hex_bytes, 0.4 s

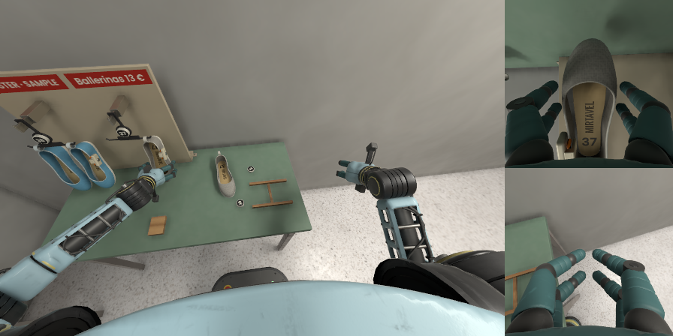R 340 485 348, 13 70 70, 98 0 -18, 8, tips 19 -12 131, 19 12 131, -19 13 131, -19 -12 131. L -377 564 409, -14 51 85, -99 -5 -13, 85, tips 18 50 131, 19 -51 131, -19 -50 131, -19 50 131. Base. Camera 687, 0 81 59, 100 0 0

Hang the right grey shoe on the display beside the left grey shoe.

800800800800800800ED480080080080080080080080080080080080081773C5968288717C63E5800800800800800800800800800800800800800800800
